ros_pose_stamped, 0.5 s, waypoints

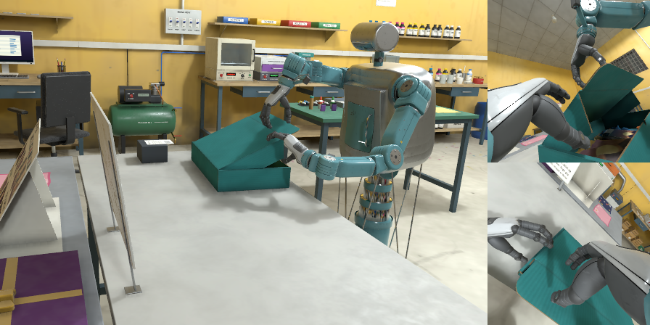R 577 121 232, -24 2 -97, 97 -4 -24, 61, tips 15 8 125, 22 84 125, 4 85 125. L 609 204 152, 22 -89 -40, -50 25 -83, 85, tips 15 3 125, 21 -97 126, 4 -97 126. Base. Camera 1344 1738 568, -35 -90 -27, -93 35 5
right_pose: {position: {x: 0.5771, y: 0.1208, z: 0.2320}, orientation: {x: -0.716, y: -0.688, z: 0.081, w: 0.088}}
right_gripper: {position: 0.0611}
right_thumb: {thumb_x: 0.0154, thumb_y: 0.0084, thumb_z: 0.1246}
right_index: {index_x: 0.0215, index_y: 0.0842, index_z: 0.1252}
right_middle: {middle_x: 0.0043, middle_y: 0.0849, middle_z: 0.1250}
left_pose: {position: {x: 0.6090, y: 0.2040, z: 0.1516}, orientation: {x: 0.279, y: -0.790, z: 0.543, w: 0.051}}
left_gripper: {position: 0.0852}
left_thumb: {thumb_x: 0.0152, thumb_y: 0.0033, thumb_z: 0.1248}
left_index: {index_x: 0.0212, index_y: -0.0967, index_z: 0.1256}
left_middle: {middle_x: 0.0039, middle_y: -0.0970, middle_z: 0.1256}
base: {forward: 0.0000, left: 0.0000, turn_left: 0.000}

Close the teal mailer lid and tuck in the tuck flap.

right_pose: {position: {x: 0.5771, y: 0.1207, z: 0.2319}, orientation: {x: -0.716, y: -0.688, z: 0.081, w: 0.088}}
right_gripper: {position: 0.0617}
right_thumb: {thumb_x: 0.0155, thumb_y: 0.0084, thumb_z: 0.1246}
right_index: {index_x: 0.0216, index_y: 0.0843, index_z: 0.1252}
right_middle: {middle_x: 0.0038, middle_y: 0.0853, middle_z: 0.1250}
left_pose: {position: {x: 0.6178, y: 0.1775, z: 0.1418}, orientation: {x: 0.271, y: -0.791, z: 0.547, w: 0.040}}
left_gripper: {position: 0.0848}
left_thumb: {thumb_x: 0.0152, thumb_y: 0.0032, thumb_z: 0.1249}
left_index: {index_x: 0.0211, index_y: -0.0974, index_z: 0.1254}
left_middle: {middle_x: 0.0039, middle_y: -0.0966, middle_z: 0.1255}
base: {forward: 0.0001, left: 0.0000, turn_left: 0.000}
